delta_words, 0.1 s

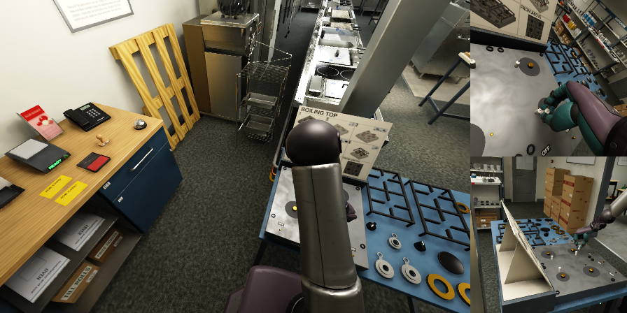R 429 757 328, 0 100 0, 94 0 33, 3, tips 16 36 124, 24 53 125, 6 53 125, -10 42 56, -22 41 51. Base. Camera 885, 0 75 66, 100 0 0

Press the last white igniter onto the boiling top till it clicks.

R left 65 down 6 away 29 tipaway 0 close 3t500510496i499496498m500493497r500500500l501499501 B500500500
